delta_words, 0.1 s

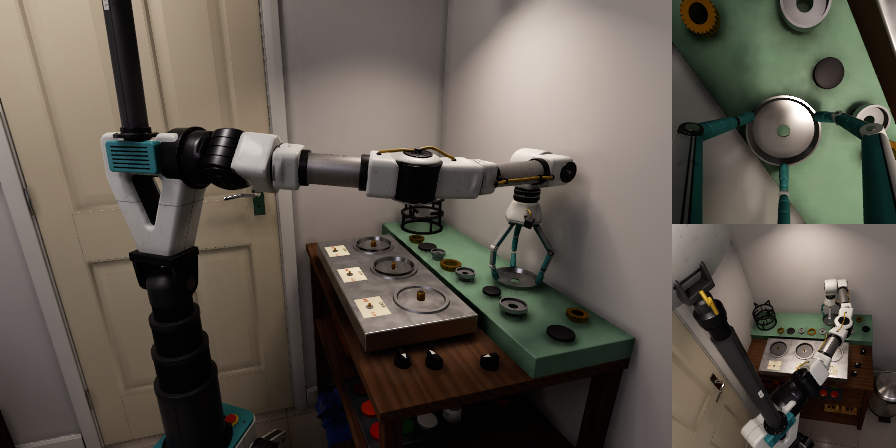R 468 461 911, 0 100 0, -67 0 74, 101, tips 0 -57 199, 49 29 199, -49 28 200. Base. Camera 1335, -1 32 95, 100 3 0

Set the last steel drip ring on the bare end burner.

R left 2 up 24 near 1 close 15t500511499i485491499m515491499 B500500500
